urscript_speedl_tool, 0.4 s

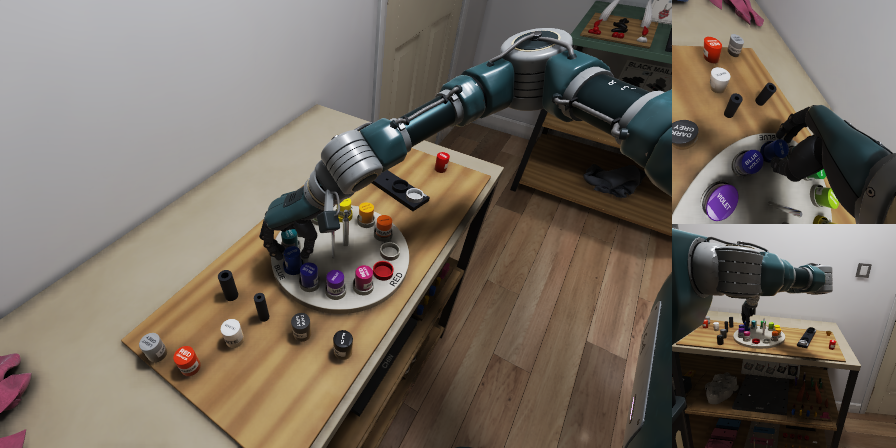R -87 537 471, 0 100 0, -99 0 14, 30, tips 15 23 124, 24 68 126, 7 69 125, -10 43 56, -22 42 51. Base. Camera 609, -1 71 71, 100 1 0

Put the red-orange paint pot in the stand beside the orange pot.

speedl(in_tool([0.089, 0.050, -0.065, -0.01, 0.01, -0.15]), a=5)
rq_move(127)
set_thumb([0.000, -0.009, 0.000])
set_index([-0.001, 0.016, 0.000])
set_middle([0.000, 0.011, 0.000])
set_ring([0.000, -0.002, 0.011])
set_little([0.001, -0.007, 0.018])
set_base([0.000, 0.000, 0.000])
